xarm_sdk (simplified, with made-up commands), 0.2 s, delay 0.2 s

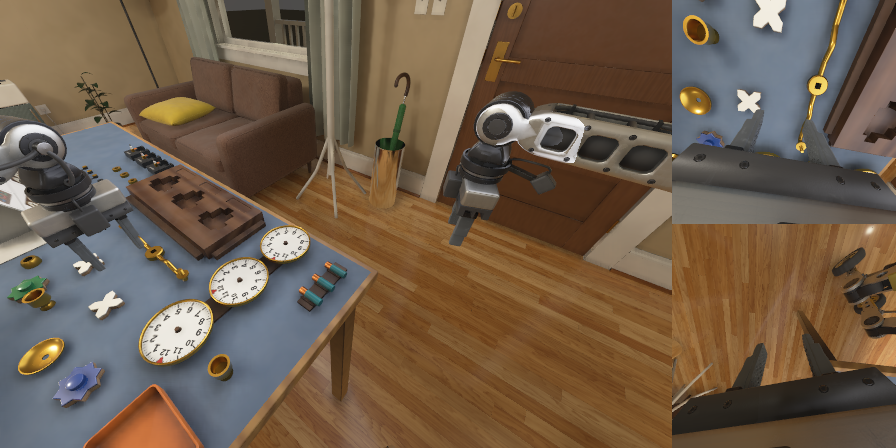R 434 -308 101, 0 0 -100, -89 46 0, 50. L 500 320 88, 0 -1 -100, 67 -74 0, 55. Base. Camera 122 -15 441, 73 -13 -67, -18 -98 0
right.set_servo_cartesian([434.3, -308.3, 100.8, 180.0, 0.2, -117.3])
right.set_gripper_position(389)
left.set_servo_cartesian([500.3, 319.7, 88.4, 179.8, 0.2, 42.0])
left.set_gripper_position(426)
base.move(0.0, 0.0, 0.0)

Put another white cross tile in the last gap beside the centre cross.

right.set_servo_cartesian([429.9, -330.4, 100.9, 180.1, -0.2, -121.1])
left.set_servo_cartesian([547.7, 407.4, 81.5, 179.8, 0.2, 43.0])
base.move(-0.2, 0.0, 0.0)
